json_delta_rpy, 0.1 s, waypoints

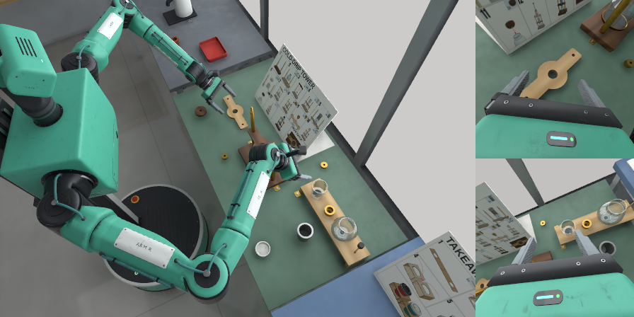R 745 -142 261, 66 10 -75, 6 -99 -8, 82. L 546 359 58, 57 -46 -68, -63 -78 0, 104. Base. Camera 514 -610 1215, 2 50 -87, 98 -18 -8

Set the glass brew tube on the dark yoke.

{"right": {"position": {"x": 27.3, "y": -20.6, "z": -66.0}, "rotation": {"roll": -1.7, "pitch": -8.3, "yaw": 7.2}}, "left": {"position": {"x": 0.7, "y": 0.1, "z": 0.6}}, "base": {"forward": 0.0, "left": 0.8, "turn_left": 0.0}}
